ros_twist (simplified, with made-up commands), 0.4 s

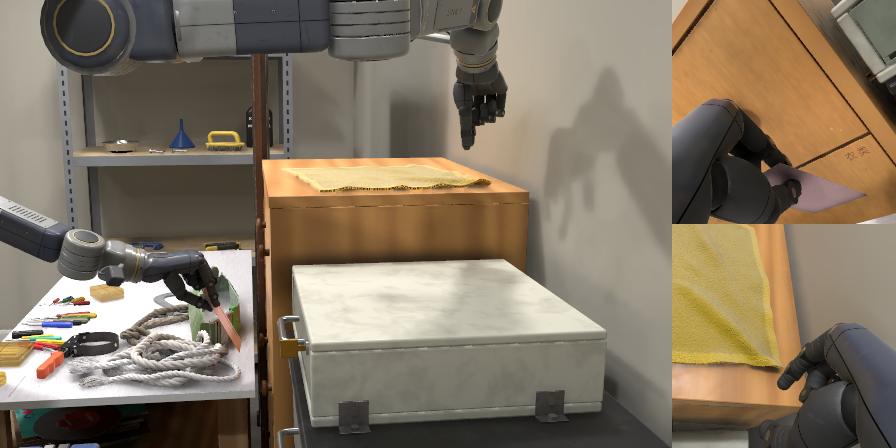R 658 -371 1142, 4 2 -100, 94 34 5, 17, tips 15 24 124, 15 69 125, 6 43 74, -10 40 66, -22 39 60. L 425 1 851, 51 -29 -81, -69 43 -59, 0, tips 15 -39 123, 17 -49 125, 6 -45 62, -10 -43 56, -22 -42 51. Camera -420 -944 1236, 77 61 -19, 62 -79 0

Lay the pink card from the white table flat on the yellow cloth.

right_twist: {linear: {x: 0.000, y: 0.000, z: 0.000}, angular: {x: 0.00, y: 0.00, z: 0.00}}
right_gripper: {position: 0.017}
right_thumb: {thumb_x: 0.000, thumb_y: 0.000, thumb_z: 0.000}
right_index: {index_x: 0.000, index_y: 0.000, index_z: 0.000}
right_middle: {middle_x: 0.000, middle_y: 0.000, middle_z: 0.000}
right_ring: {ring_x: 0.000, ring_y: 0.000, ring_z: 0.000}
right_little: {little_x: 0.000, little_y: 0.000, little_z: 0.000}
left_twist: {linear: {x: 0.001, y: 0.014, z: 0.014}, angular: {x: 0.00, y: 0.00, z: 0.00}}
left_gripper: {position: 0.000}
left_thumb: {thumb_x: 0.000, thumb_y: 0.000, thumb_z: 0.000}
left_index: {index_x: 0.000, index_y: 0.000, index_z: 0.000}
left_middle: {middle_x: 0.000, middle_y: 0.000, middle_z: 0.000}
left_ring: {ring_x: 0.000, ring_y: 0.000, ring_z: 0.000}
left_little: {little_x: 0.000, little_y: 0.000, little_z: 0.000}
